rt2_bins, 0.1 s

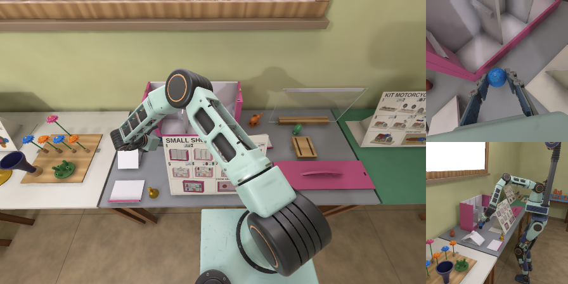R 489 374 77, 51 -30 -81, -50 -87 0, 45. Base. Camera -9 134 810, 56 -1 -83, -1 -100 0

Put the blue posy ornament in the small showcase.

0 128 128 132 128 128 128 190 128 128 128
